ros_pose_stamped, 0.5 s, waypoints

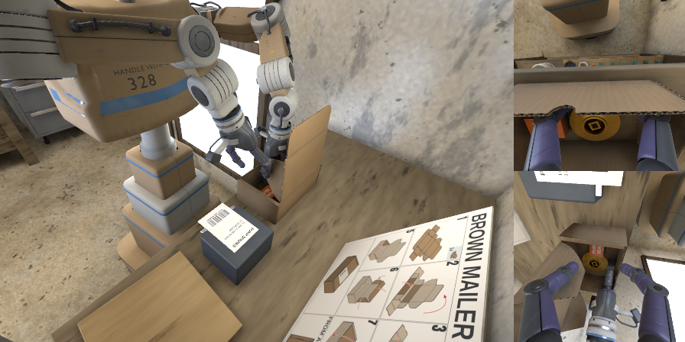R 458 -53 974, 20 32 -93, -98 11 -17, 63, tips 0 -40 145, 0 40 147. L 454 73 859, 0 -3 -100, 11 99 -3, 51, tips 0 34 146, 0 -34 147. Base. Camera 694 -440 1357, -38 65 -65, 83 55 7
right_pose: {position: {x: 0.4583, y: -0.0533, z: 0.9739}, orientation: {x: -0.665, y: 0.722, z: 0.051, w: 0.186}}
right_gripper: {position: 0.0629}
right_thumb: {thumb_x: 0.0000, thumb_y: -0.0400, thumb_z: 0.1455}
right_index: {index_x: 0.0000, index_y: 0.0396, index_z: 0.1467}
left_pose: {position: {x: 0.4536, y: 0.0731, z: 0.8591}, orientation: {x: -0.058, y: -0.998, z: 0.013, w: 0.001}}
left_gripper: {position: 0.0508}
left_thumb: {thumb_x: 0.0000, thumb_y: 0.0339, thumb_z: 0.1461}
left_index: {index_x: 0.0000, index_y: -0.0336, index_z: 0.1465}
base: {forward: 0.0000, left: 0.0000, turn_left: 0.000}

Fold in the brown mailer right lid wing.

right_pose: {position: {x: 0.4596, y: -0.0483, z: 0.9751}, orientation: {x: -0.666, y: 0.720, z: 0.052, w: 0.187}}
right_gripper: {position: 0.0623}
right_thumb: {thumb_x: 0.0000, thumb_y: -0.0389, thumb_z: 0.1464}
right_index: {index_x: 0.0000, index_y: 0.0399, index_z: 0.1467}
left_pose: {position: {x: 0.4530, y: 0.0730, z: 0.8519}, orientation: {x: -0.059, y: -0.998, z: 0.024, w: 0.004}}
left_gripper: {position: 0.0546}
left_thumb: {thumb_x: 0.0000, thumb_y: 0.0369, thumb_z: 0.1476}
left_index: {index_x: 0.0000, index_y: -0.0339, index_z: 0.1466}
base: {forward: -0.0002, left: -0.0001, turn_left: 0.000}
